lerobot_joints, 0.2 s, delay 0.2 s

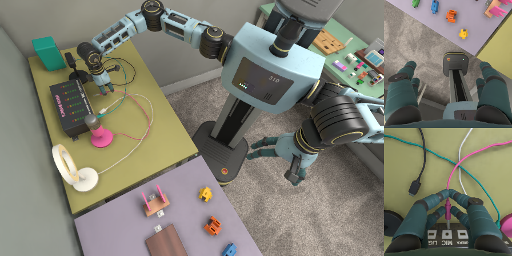R joints 86 95 -99 81 -86 82 105, 339 -605 833, -7 4 -100, 49 87 0, 0, tips 19 -3 130, 19 6 133, -19 11 130, -19 -11 130. L joints 139 34 -110 93 -50 98 -35, 428 132 1138, 0 0 -100, 0 -100 0, 112, tips 19 66 131, 19 -66 131, -19 -66 131, -19 66 131. Torso joints 634. Base. Camera 728 -28 1612, -49 -15 -86, -50 86 13
{"right_j1.pos": 86.1, "right_j2.pos": 95.5, "right_j3.pos": -98.7, "right_j4.pos": 81.4, "right_j5.pos": -86.4, "right_j6.pos": 82.0, "right_j7.pos": 105.0, "right_grip.pos": 0, "right_thumb_x.pos": 18.9, "right_thumb_y.pos": -3.2, "right_thumb_z.pos": 130.4, "right_index_x.pos": 18.6, "right_index_y.pos": 5.6, "right_index_z.pos": 132.5, "right_middle_x.pos": -18.6, "right_middle_y.pos": 10.9, "right_middle_z.pos": 129.9, "right_ring_x.pos": -18.6, "right_ring_y.pos": -11.2, "right_ring_z.pos": 129.8, "left_j1.pos": 138.8, "left_j2.pos": 33.8, "left_j3.pos": -109.7, "left_j4.pos": 93.0, "left_j5.pos": -50.2, "left_j6.pos": 97.9, "left_j7.pos": -35.0, "left_grip.pos": 100, "left_thumb_x.pos": 18.6, "left_thumb_y.pos": 66.1, "left_thumb_z.pos": 131.0, "left_index_x.pos": 18.6, "left_index_y.pos": -66.1, "left_index_z.pos": 131.1, "left_middle_x.pos": -18.6, "left_middle_y.pos": -66.1, "left_middle_z.pos": 131.0, "left_ring_x.pos": -18.6, "left_ring_y.pos": 66.1, "left_ring_z.pos": 131.0, "t1.pos": 634.5, "forward.pos": 0.0, "left.pos": 0.0, "turn_left.pos": 0.0}

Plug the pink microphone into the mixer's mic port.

{"right_j1.pos": 85.3, "right_j2.pos": 93.5, "right_j3.pos": -99.3, "right_j4.pos": 78.5, "right_j5.pos": -86.1, "right_j6.pos": 80.3, "right_j7.pos": 104.1, "right_grip.pos": 0, "right_thumb_x.pos": 18.8, "right_thumb_y.pos": 23.8, "right_thumb_z.pos": 111.4, "right_index_x.pos": 18.6, "right_index_y.pos": -38.0, "right_index_z.pos": 94.8, "right_middle_x.pos": -18.6, "right_middle_y.pos": -27.3, "right_middle_z.pos": 101.2, "right_ring_x.pos": -18.6, "right_ring_y.pos": 26.6, "right_ring_z.pos": 101.9, "left_j1.pos": 138.8, "left_j2.pos": 33.7, "left_j3.pos": -109.7, "left_j4.pos": 93.0, "left_j5.pos": -50.2, "left_j6.pos": 98.0, "left_j7.pos": -35.0, "left_grip.pos": 100, "left_thumb_x.pos": 18.6, "left_thumb_y.pos": 66.1, "left_thumb_z.pos": 131.0, "left_index_x.pos": 18.6, "left_index_y.pos": -66.1, "left_index_z.pos": 131.1, "left_middle_x.pos": -18.6, "left_middle_y.pos": -66.1, "left_middle_z.pos": 131.1, "left_ring_x.pos": -18.6, "left_ring_y.pos": 66.1, "left_ring_z.pos": 131.0, "t1.pos": 634.5, "forward.pos": 0.0, "left.pos": 0.1, "turn_left.pos": 0.0}
